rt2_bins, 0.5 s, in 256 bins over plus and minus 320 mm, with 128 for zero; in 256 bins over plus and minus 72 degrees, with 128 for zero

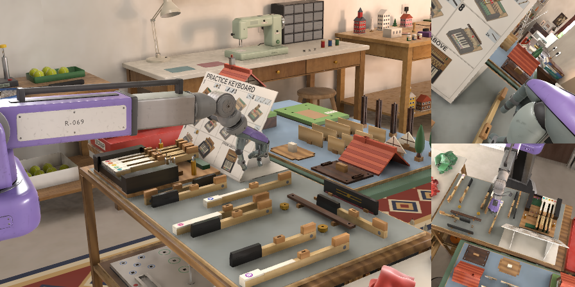R 781 112 104, 0 0 -100, 100 10 0, 19, tips 15 21 122, 15 75 123, 6 36 87, -8 31 78, -19 32 71. Base. Camera -21 -1326 714, 41 86 -31, 90 -44 -4

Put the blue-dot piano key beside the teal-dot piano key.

0 129 127 122 128 128 128 202 128 128 128 128 128 128 128 128 128 128 128 128 128 128 128 128 128 128
